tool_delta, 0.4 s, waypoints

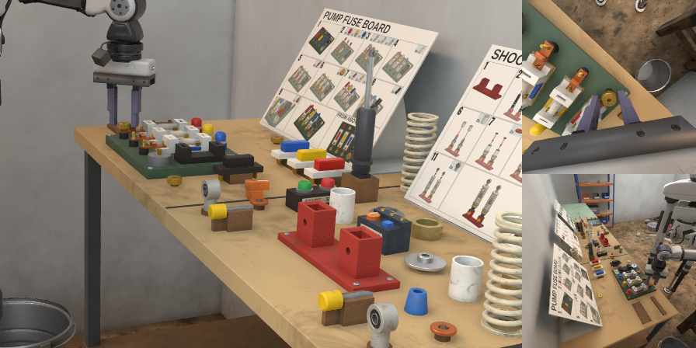R -247 383 1669, 0 100 0, -99 0 17, 33. Base. Camera 1208, 2 28 96, 100 -6 0

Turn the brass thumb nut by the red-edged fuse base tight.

R500500500500500403467
